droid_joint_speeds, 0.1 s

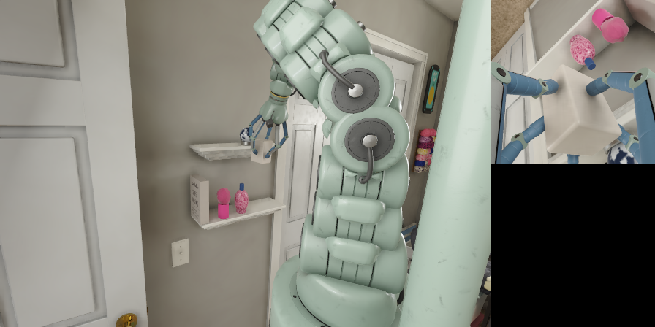R joints 97 -1 -21 22 61 23 -44, 239 -472 288, 26 -44 -86, 52 -68 51, 61, tips 0 -38 191, 32 -10 190, 24 33 191, -19 26 190, -30 -10 190. Torso joints 396. Camera 123 352 401, 21 -96 -20, -98 -22 3

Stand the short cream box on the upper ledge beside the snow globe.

[0.45, -0.09, -0.19, -0.28, 0.14, 0.27, 1.03, 0.75, 0.000, 0.000, 0.000, 0.000, 0.000, 0.000, 0.000, 0.000, 0.000, 0.000, 0.000, 0.000, 0.000, 0.000, 0.000, -0.001]
